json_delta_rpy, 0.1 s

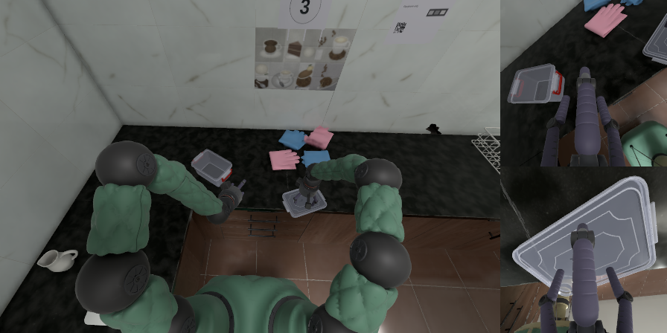R 561 -251 873, 1 -1 -100, 41 -91 1, 88. L 523 72 1034, 78 -21 -58, -24 -97 2, 56. Camera 50 3 1803, 61 3 -79, 4 -100 0

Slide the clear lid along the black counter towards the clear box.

{"right": {"position": {"x": -4.0, "y": 11.7, "z": -0.5}, "rotation": {"roll": 0.0, "pitch": 0.0, "yaw": -3.4}, "grip": 0.86}, "left": {"position": {"x": -6.6, "y": -13.4, "z": -4.3}, "rotation": {"roll": 3.6, "pitch": -0.9, "yaw": -0.7}}}
